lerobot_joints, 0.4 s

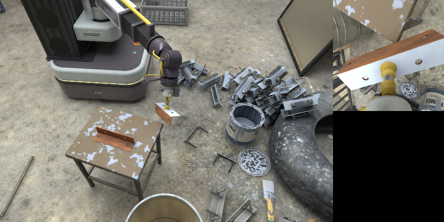R joints 50 87 73 87 -22 -66 -65, 451 -588 386, -3 -50 -87, -34 82 -46, 0. Torso joints 85. Camera 516 -1194 1091, -7 64 -76, 100 10 -1
{"j1.pos": 50.4, "j2.pos": 87.2, "j3.pos": 72.9, "j4.pos": 86.6, "j5.pos": -21.8, "j6.pos": -66.1, "j7.pos": -64.7, "grip.pos": 0, "t1.pos": 84.8}

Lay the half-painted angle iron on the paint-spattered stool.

{"j1.pos": 55.0, "j2.pos": 86.2, "j3.pos": 55.2, "j4.pos": 68.5, "j5.pos": -31.2, "j6.pos": -60.9, "j7.pos": -90.4, "grip.pos": 0, "t1.pos": 84.9}
